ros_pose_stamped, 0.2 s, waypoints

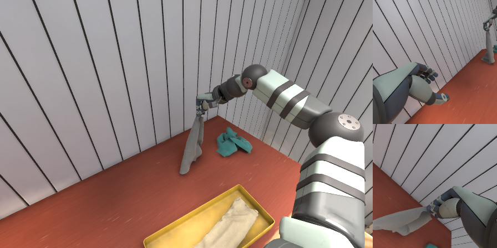R 558 -461 1150, 17 13 -98, 98 -1 17, 0, tips 11 43 102, 18 37 104, 3 44 106, -11 38 102. L 451 238 1143, 17 -60 -79, -84 32 -43, 47, tips 12 -9 105, 18 -69 105, 3 -69 105, -11 -69 102. Base. Head -38 36. Camera 123 -54 1534, 64 -50 -59, -62 -79 0
right_pose: {position: {x: 0.5584, y: -0.4613, z: 1.1505}, orientation: {x: 0.703, y: 0.703, z: 0.109, w: 0.015}}
right_gripper: {position: 0.0000}
right_thumb: {thumb_x: 0.0113, thumb_y: 0.0427, thumb_z: 0.1015}
right_index: {index_x: 0.0177, index_y: 0.0373, index_z: 0.1037}
right_middle: {middle_x: 0.0029, middle_y: 0.0437, middle_z: 0.1057}
right_ring: {ring_x: -0.0107, ring_y: 0.0380, ring_z: 0.1022}
left_pose: {position: {x: 0.4512, y: 0.2382, z: 1.1430}, orientation: {x: 0.488, y: -0.809, z: 0.316, w: 0.086}}
left_gripper: {position: 0.0468}
left_thumb: {thumb_x: 0.0123, thumb_y: -0.0094, thumb_z: 0.1045}
left_index: {index_x: 0.0177, index_y: -0.0690, index_z: 0.1050}
left_middle: {middle_x: 0.0032, middle_y: -0.0686, middle_z: 0.1051}
left_ring: {ring_x: -0.0109, ring_y: -0.0692, ring_z: 0.1019}
base: {forward: 0.0000, left: 0.0000, turn_left: 0.000}
head: {pan: -0.664, tilt: 0.628}

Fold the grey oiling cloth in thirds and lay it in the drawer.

right_pose: {position: {x: 0.5576, y: -0.4614, z: 1.1596}, orientation: {x: 0.703, y: 0.703, z: 0.109, w: 0.015}}
right_thumb: {thumb_x: 0.0181, thumb_y: 0.0719, thumb_z: 0.0799}
right_index: {index_x: 0.0146, index_y: 0.0170, index_z: 0.0907}
right_middle: {middle_x: 0.0040, middle_y: 0.0306, middle_z: 0.0987}
right_ring: {ring_x: -0.0106, ring_y: 0.0387, ring_z: 0.1022}
left_pose: {position: {x: 0.4504, y: 0.2381, z: 1.1526}, orientation: {x: 0.488, y: -0.809, z: 0.316, w: 0.086}}
left_gripper: {position: 0.0472}
left_thumb: {thumb_x: 0.0123, thumb_y: -0.0095, thumb_z: 0.1046}
left_middle: {middle_x: 0.0032, middle_y: -0.0691, middle_z: 0.1048}
left_ring: {ring_x: -0.0108, ring_y: -0.0693, ring_z: 0.1019}
